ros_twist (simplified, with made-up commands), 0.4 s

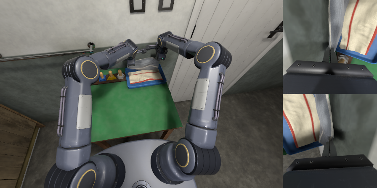R 718 -232 124, 43 1 -90, 90 2 43, 2. L 710 -33 123, 52 1 -85, -85 -3 -52, 2. Base. Camera 45 -12 699, 55 -8 -83, -15 -99 0

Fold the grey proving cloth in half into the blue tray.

right_twist: {linear: {x: -0.109, y: -0.005, z: -0.087}, angular: {x: 0.00, y: -0.04, z: 0.00}}
right_gripper: {position: 0.000}
left_twist: {linear: {x: -0.109, y: -0.003, z: -0.087}, angular: {x: 0.02, y: -0.05, z: 0.00}}
left_gripper: {position: 0.000}
cmd_vel: {linear: {x: 0.000, y: 0.000}, angular: {z: 0.000}}
